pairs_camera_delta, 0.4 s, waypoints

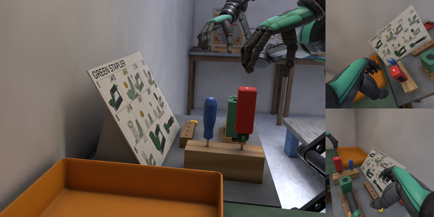R 187 -206 1093, 1 97 -23, -88 -11 -46, 74, tips 15 2 125, 21 91 125, 4 91 125, -12 92 122, -28 93 108. L 226 -87 707, -11 96 27, 99 14 -8, 61, tips 15 -9 125, 21 -85 126, 4 -85 125, -12 -86 122, -27 -88 109. Base. Camera 1186, 2 -96 -27

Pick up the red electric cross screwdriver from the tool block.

R: position x=+38 y=-24 z=+58 rotation rx=-8.7 ry=-6.3 rz=-1.2 thumb thumb_x=+0 thumb_y=+0 thumb_z=+0 index index_x=+0 index_y=+0 index_z=+0 middle middle_x=+0 middle_y=+0 middle_z=+0 ring ring_x=+0 ring_y=+1 ring_z=+0 little little_x=+0 little_y=+1 little_z=+0 | L: position x=-28 y=-3 z=+51 rotation rx=+0.7 ry=+2.4 rz=+2.6 grip=-1 thumb thumb_x=+0 thumb_y=+0 thumb_z=+0 index index_x=+0 index_y=+0 index_z=+0 ring ring_x=+0 ring_y=+0 ring_z=+0 little little_x=+0 little_y=+0 little_z=+0 | base forward=+0 left=+0 turn_left=+0.0
